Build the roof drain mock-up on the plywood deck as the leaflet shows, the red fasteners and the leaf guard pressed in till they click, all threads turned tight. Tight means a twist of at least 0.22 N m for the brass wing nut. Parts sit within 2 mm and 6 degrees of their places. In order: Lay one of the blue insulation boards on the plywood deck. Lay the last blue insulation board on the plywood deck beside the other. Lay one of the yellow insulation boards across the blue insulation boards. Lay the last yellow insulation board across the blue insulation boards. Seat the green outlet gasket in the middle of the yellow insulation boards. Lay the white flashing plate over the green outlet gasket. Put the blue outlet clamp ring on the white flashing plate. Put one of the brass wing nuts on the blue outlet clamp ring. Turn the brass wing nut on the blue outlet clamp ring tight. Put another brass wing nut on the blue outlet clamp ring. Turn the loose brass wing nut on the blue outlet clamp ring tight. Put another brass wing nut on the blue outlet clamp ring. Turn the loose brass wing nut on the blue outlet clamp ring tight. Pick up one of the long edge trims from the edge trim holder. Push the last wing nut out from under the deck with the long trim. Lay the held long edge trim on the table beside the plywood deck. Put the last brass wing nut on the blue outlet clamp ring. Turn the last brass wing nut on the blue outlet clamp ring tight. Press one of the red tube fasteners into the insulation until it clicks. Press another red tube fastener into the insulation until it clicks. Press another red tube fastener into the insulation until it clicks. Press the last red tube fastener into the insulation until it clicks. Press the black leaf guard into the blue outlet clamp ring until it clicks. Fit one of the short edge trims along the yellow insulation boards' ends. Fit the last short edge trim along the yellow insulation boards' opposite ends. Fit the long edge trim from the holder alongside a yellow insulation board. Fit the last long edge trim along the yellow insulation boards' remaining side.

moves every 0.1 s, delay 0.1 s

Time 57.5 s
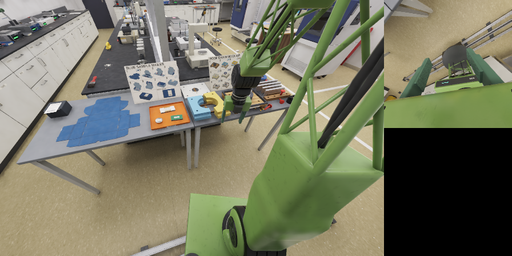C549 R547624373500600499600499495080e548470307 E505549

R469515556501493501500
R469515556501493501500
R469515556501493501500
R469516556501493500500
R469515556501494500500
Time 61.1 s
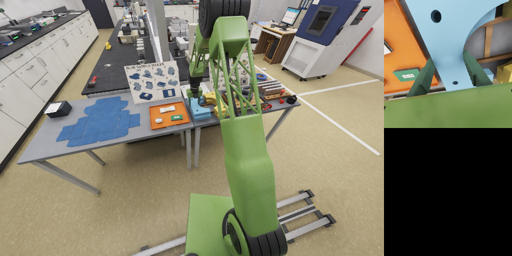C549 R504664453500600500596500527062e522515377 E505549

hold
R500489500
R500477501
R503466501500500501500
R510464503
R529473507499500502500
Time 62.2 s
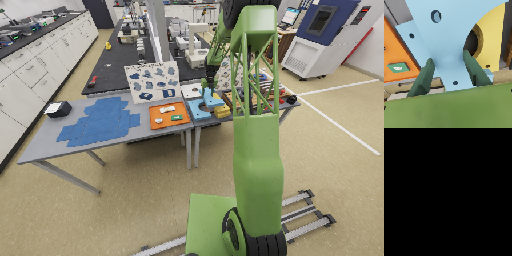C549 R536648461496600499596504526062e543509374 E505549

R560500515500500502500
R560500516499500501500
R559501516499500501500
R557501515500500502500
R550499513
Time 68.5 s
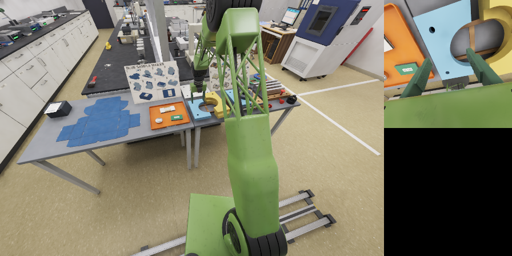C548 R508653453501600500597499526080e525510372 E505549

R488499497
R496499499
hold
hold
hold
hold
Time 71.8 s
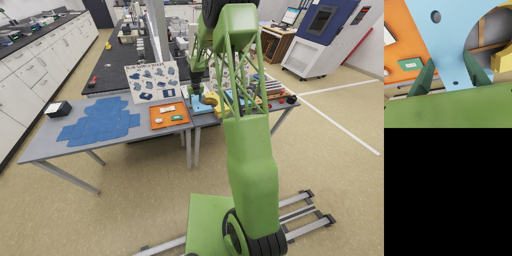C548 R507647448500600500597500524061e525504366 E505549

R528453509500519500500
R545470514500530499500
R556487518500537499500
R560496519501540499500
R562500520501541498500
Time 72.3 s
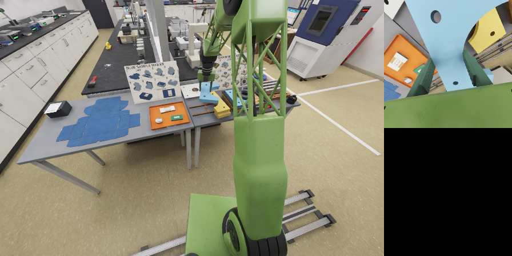C548 R531632456501600500595499469061e539500363 E505549

R562501519501541498500
R561501519502541498500
R562500518502541499500
R562500519502541499500
R562500519502541499500
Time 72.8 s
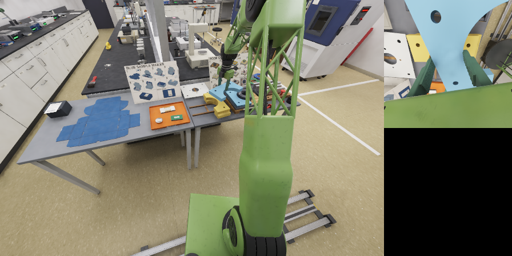C549 R564632466503600501545499411061e556505369 E505549

R561500519502541498500
R561500519503541498500
R561501519503541499500
R561500519503541499500
R561500519503542499500
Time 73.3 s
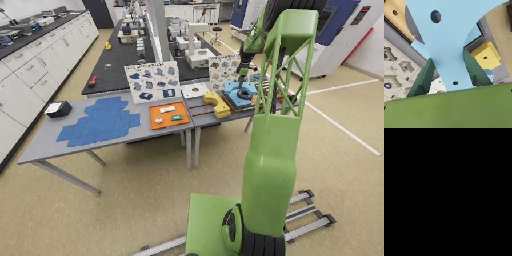C548 R598632476506600501469503405061e574513376 E505549

R561500519504542499500
R562500519504541499500
R561501519504540499500
R558506518503538499500
R551512516503534499500
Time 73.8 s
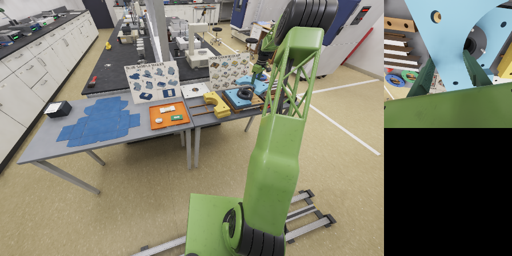C548 R631633486508600502412508453061e592526383 E505549

R533525511502523499500
R515535505501511499500
R504532501501503499500
R500524500
R499512499
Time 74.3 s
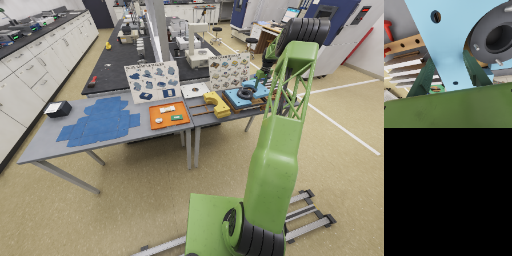C549 R640646488509600502404509474061e598535388 E505549

hold
hold
hold
hold
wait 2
R500509500
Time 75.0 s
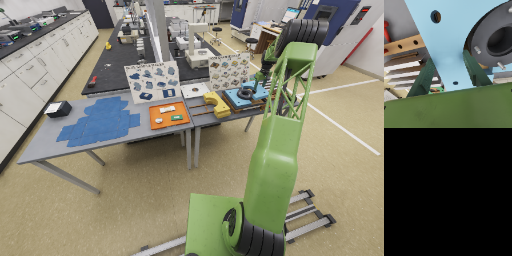C549 R640648488509600502404510474061e599536389 E505549

R500519500
R500522500
R500517500
R500513500
R500512500
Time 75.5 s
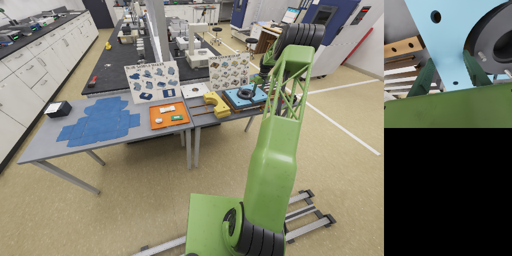C548 R640657489509600502404510474061e599540391 E505549

R500507499
R501503499500500499510
R501503500500500499508
hold
hold
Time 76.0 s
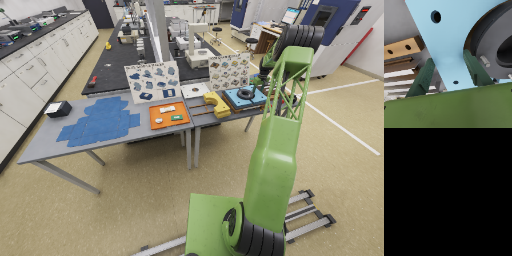C549 R640660488509600503404509474070e600541392 E505549

R499497500
R499488500
R499480500500500500460
R505483501500500501460
R512494504499500503460
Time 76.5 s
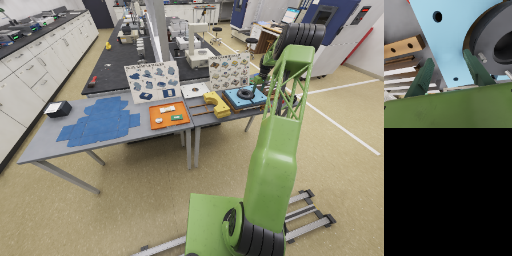C548 R640654489509600503404509474056e600538390 E505549

R517503505498500504460
R518505505499500504464
R519507505499500504500
R518507505499500503500
R513513504499500502500
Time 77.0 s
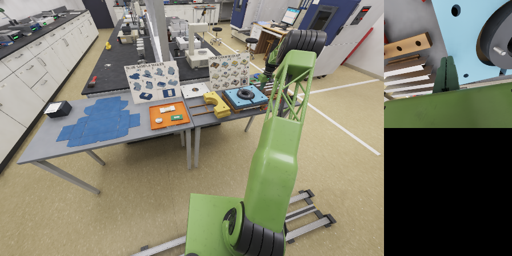C548 R649655491502600500404502474000e608548393 E505549

R508516502500499502500
R503518501
R498518500
R492510498
R489503497
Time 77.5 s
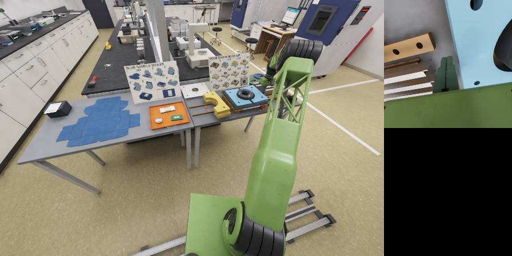C549 R651664492500600500404500473000e610552395 E505549

R488499496
R489500497
R491500498
R494501498
R497500499
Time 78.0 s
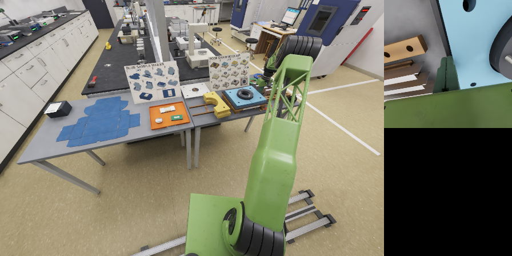C549 R646664490500600500404500473000e607549394 E505549

hold
hold
hold
R502489500
R504475501500500500540
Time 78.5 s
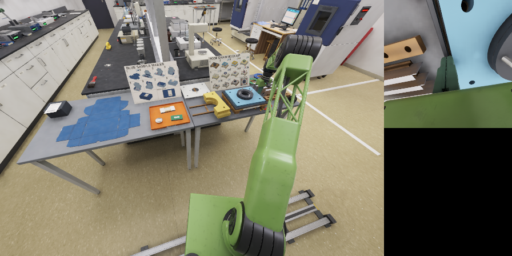C549 R646664490500600500404500473000e607548394 E505549

R502458501500500500540
R494450499500499500540
R475458495500499500540
R456475491500498500540
R442491489499498500527
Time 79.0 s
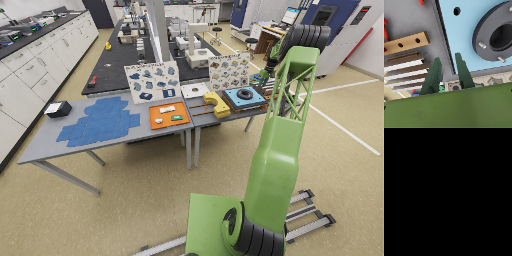C548 R639643489500600500404500472045e599535388 E505549

R438496487
R436499486500499500500
R435500486500498500500
R435500486
R436500487500498501500
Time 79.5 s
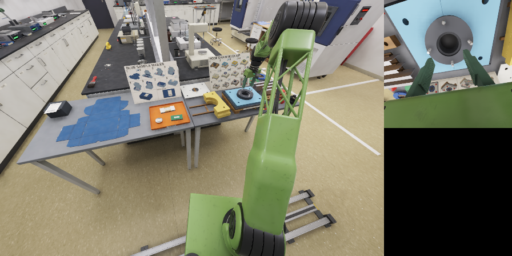C548 R605642482500600500405501469065e579521383 E505549

R436500487
R436499487499498500500
R436501487
R438500487500499500500
R446501489500499501500
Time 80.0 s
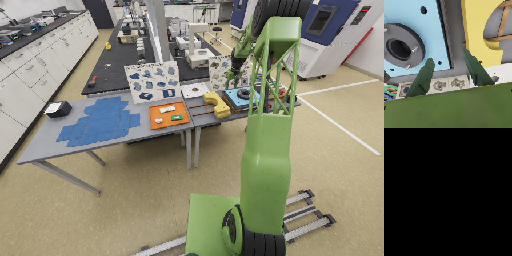C549 R570642475501600500406501466065e559514379 E505549

R457505491
R476511495500499500500
R491513498500499500500
R499510500
R500504500
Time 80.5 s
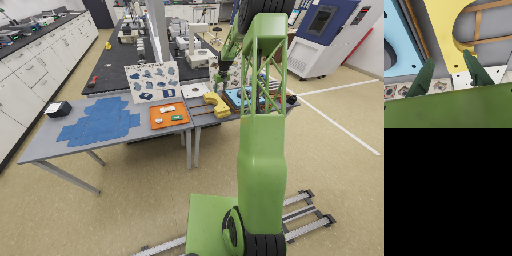C549 R555646472500600500407500464065e552514379 E505549

hold
hold
hold
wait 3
R501513500
R501526500
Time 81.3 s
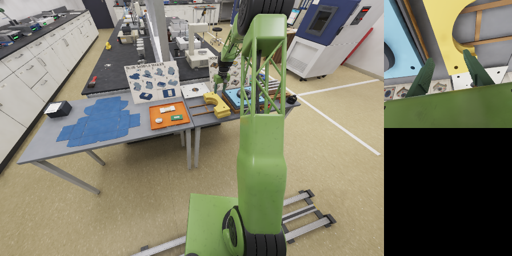C548 R555647472500600500407500464065e553515380 E505549

R501534500
R501531499
R501525499
R500519500
R500508500
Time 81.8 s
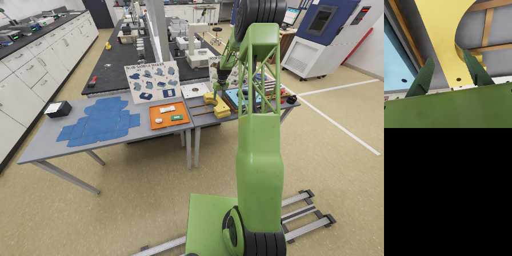C549 R555663472500600500407500464065e553522386 E505549

hold
R500500500
R500500500500500500472
hold
R500500500
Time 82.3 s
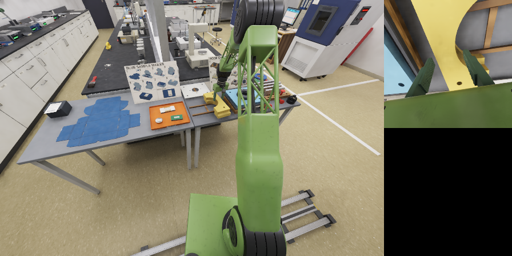C549 R555664472500600500407500464057e553522387 E505549

hold
hold
hold
hold
hold
R500489500
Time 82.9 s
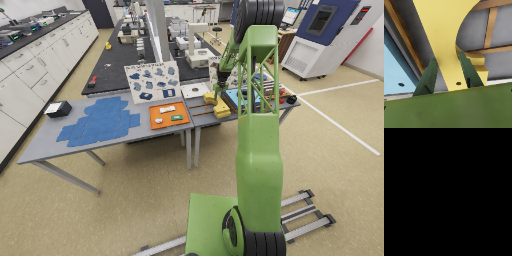C549 R555664472500600500407500464046e553522387 E505549

R500475500
R500459500
R501451501500498500500
R509449505500491500500
R519453512500483500500
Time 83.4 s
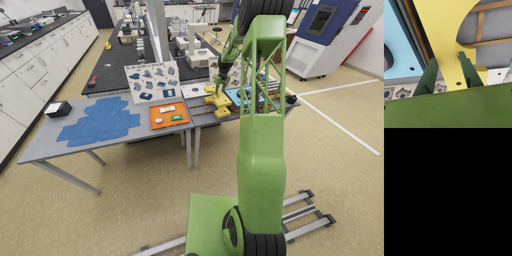C548 R557643473500600501409500459046e554513378 E505549

R530471519499474500500
R536488523499467500500
R540499526500465500500
R540500526501464500500
R540501525501463500500
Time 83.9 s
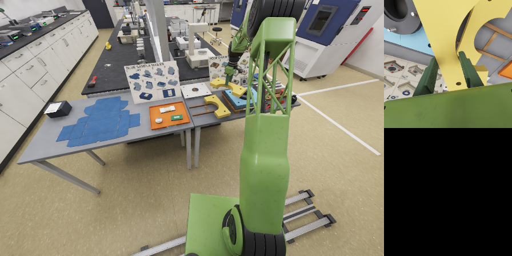C548 R576634485500600500447500415046e564518383 E505549

R540502525500463500500
R540501526500464500500
R540500526500464500500
R537504523501466499500
R528514517501475499500
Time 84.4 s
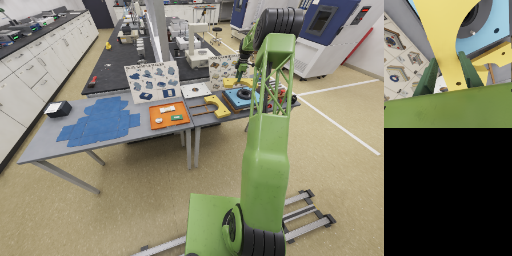C549 R597635498500600500512500401046e576532392 E505549

R517522511500485500500
R507523505500493500500
R502518501
R500508500
R500503500
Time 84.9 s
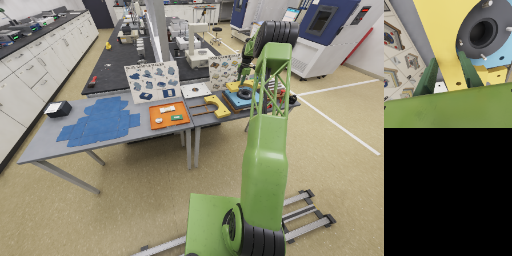C549 R602645501500600500526500404046e580538396 E505549

hold
hold
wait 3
R500507500498498499500
R500514501496497499500
R500518501496498499500
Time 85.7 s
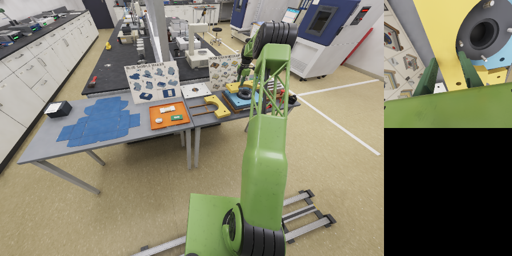C549 R602648501501600497528497404046e579541398 E505549

R501515500498499500500
R501512499
R501512499
R500509499
R500505498
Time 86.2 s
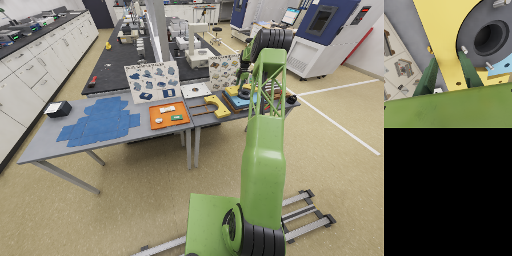C549 R602655501501600495529495404046e580545400 E505549

hold
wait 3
R501501499
hold
R500501500500500500510
R500500500500500500505
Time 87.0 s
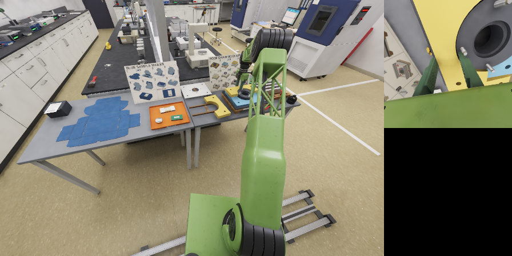C548 R602655500501600496529496404047e580544400 E505549

hold
hold
R500499500
R500489500
R498479498500499500513
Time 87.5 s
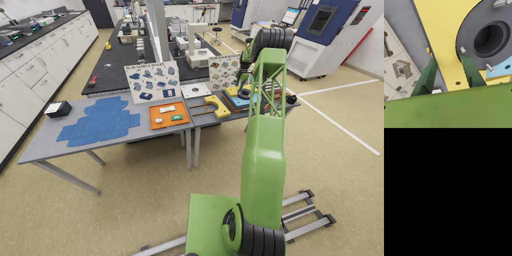C549 R602655500501600496529495404051e580544399 E505549

R489476490500490500500
R478482482500479501500
R467490474500470502500
R462496469501464502500
R461499467501462501500
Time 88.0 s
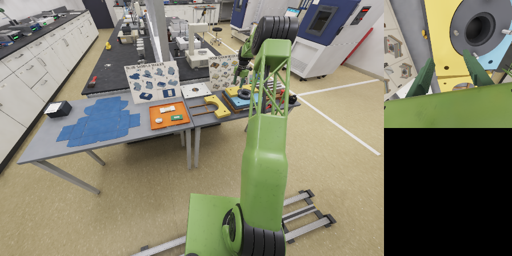C549 R591646491501600497561497420064e572529390 E505549

R461499467500463501500
R460500468500463501500
R460500467500462501500
R460499467500462501500
R462501469500463501500
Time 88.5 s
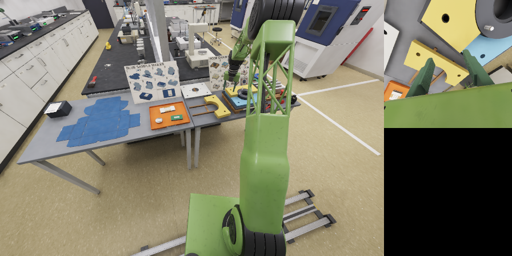C548 R570646473501600499598499480064e560514379 E505549

R470506475501467501500
R479512483500472501500
R490516492500479501500
R497516498500486500500
R500510500500493500500
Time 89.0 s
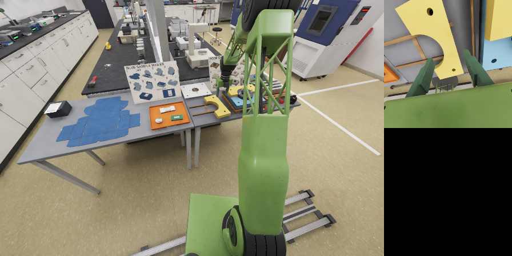C549 R558651464500600500595500532064e554512377 E505549

hold
hold
R500499500500500500500
hold
hold
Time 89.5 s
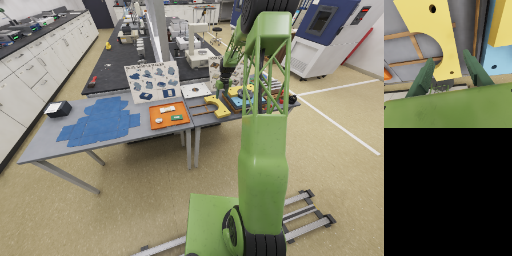C548 R558653464500600500593500536064e554512378 E505549

hold
R502512494
R504525489
R504533490
R503532492
R502527495
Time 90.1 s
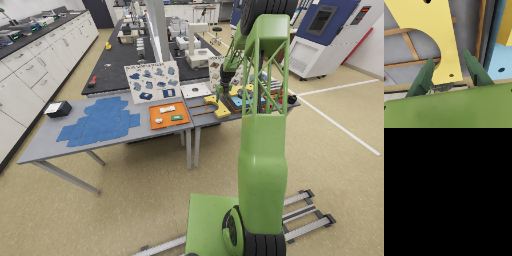C548 R559663460500600500593500536064e556517382 E505549

R501518498
R500509500
hold
hold
R500500500500500500472
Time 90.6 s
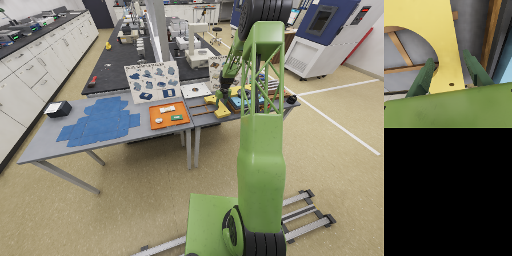C548 R559670459500600500593500536064e556519384 E505549

hold
hold
hold
hold
hold
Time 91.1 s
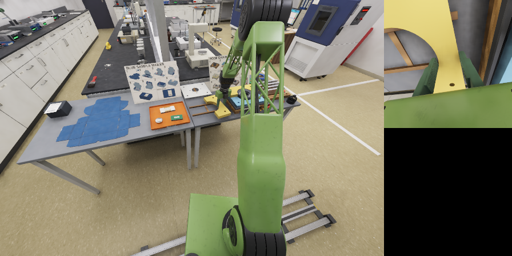C549 R560670459500600500593500536047e556519384 E505549

hold
hold
R500488500
R500475500
R500460499
R501450500
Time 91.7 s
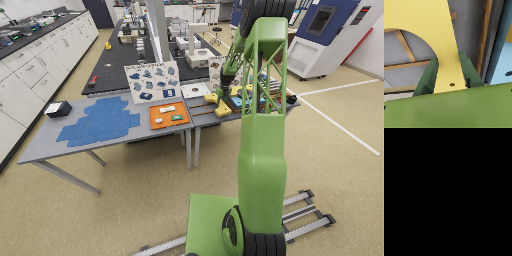C549 R560661459500600500593500536046e556514379 E505549

R505442500500504500500
R511443500500510500500
R524458500500521500500
R536475499499532500500
R543490500499537501500
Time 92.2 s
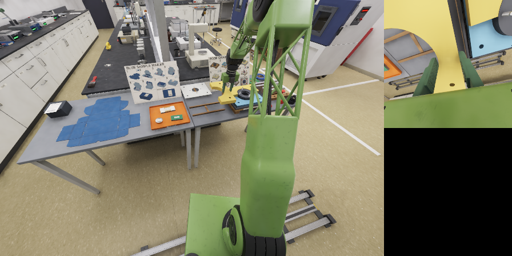C548 R569636459500600500600500506046e560503367 E505549

R544497500500539500500
R545500499500540500500
R545500499500540500500
R546500499500540499500
R545500499500540499500
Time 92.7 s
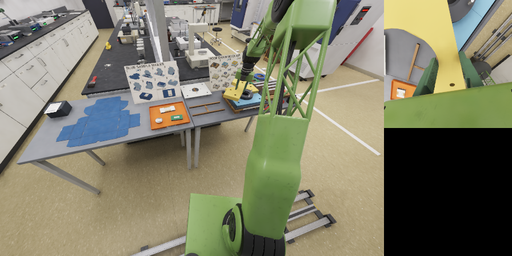C548 R594635459500600500577500436046e574504367 E505549

R545501500500539500500
R543502500500538500500
R532511499500529499500
R520520499500518499500
R509523500500508500500
